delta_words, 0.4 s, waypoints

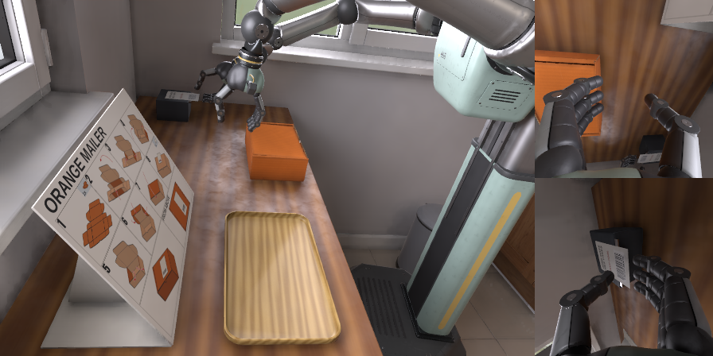R -180 439 1271, -76 64 -7, 64 77 6, 28, tips 0 -23 145, 23 22 147, 0 22 147, -23 22 147. L -36 373 891, -13 99 -1, -98 -13 -13, 60, tips 0 40 145, 23 -38 147, 0 -38 146, -23 -38 146. Base. Camera 1336, 6 52 85, 99 -12 0

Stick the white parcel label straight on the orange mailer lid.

R left 18 down 14 near 1 tipaway 0 open 1t500500500i500500500m500500500r500500500 L right 0 tipaway 0 open 1t500500500i500500500m500500500r500501500 B500500500
